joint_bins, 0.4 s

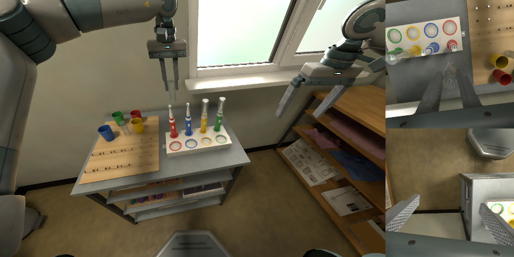R joints 110 65 -85 112 -73 108 -129, 498 -388 1039, 0 0 -100, 0 100 0, 128. L joints 116 19 -100 78 -66 95 -112, 655 80 1067, 0 1 -100, -18 98 1, 31. Torso joints 595. Base. Camera 137 -3 1324, 71 -1 -70, -2 -100 0

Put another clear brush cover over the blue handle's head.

128 128 128 128 128 128 128 255 134 112 135 125 136 132 143 49 128 128 128 128
